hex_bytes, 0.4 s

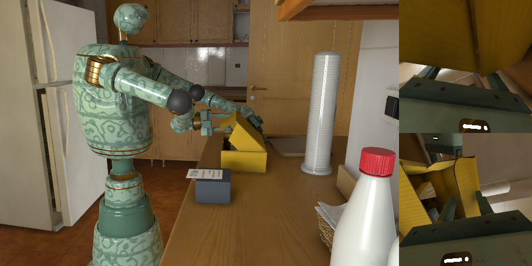R 126 286 1296, 100 -3 1, -3 -100 2, 47. L 283 347 1334, 22 24 -95, 47 82 31, 95. Base. Camera 451, 0 25 97, 100 0 0

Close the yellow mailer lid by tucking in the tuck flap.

80D7C57D8B8C76985D94280A7FF8047E9802833237800800800
